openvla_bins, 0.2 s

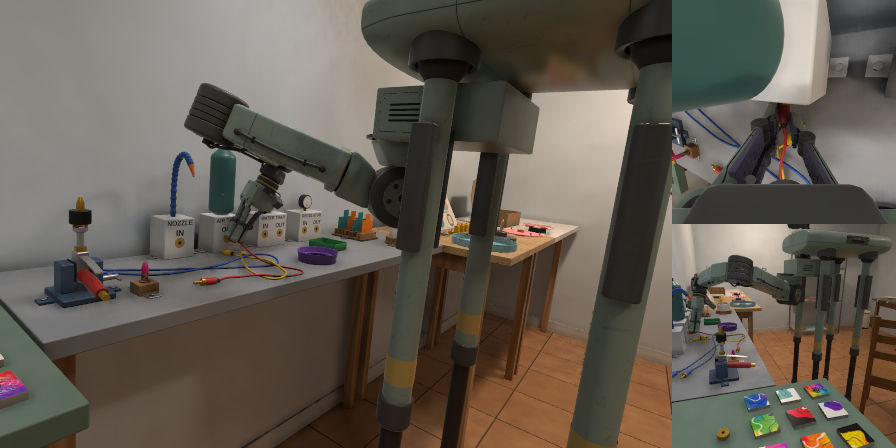R -266 30 1052, -49 87 -9, 51 36 78, 13. Base. Camera 259, 9 -99 -14

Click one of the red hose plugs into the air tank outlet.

123 127 132 128 129 129 1 128 128 128
